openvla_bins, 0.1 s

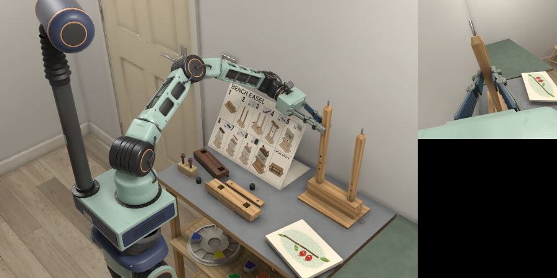R 398 -45 1794, 66 60 -45, -74 42 -53, 22. Base. Camera 1350, -4 -81 -58

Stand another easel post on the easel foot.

128 136 133 128 128 128 0 128 128 128
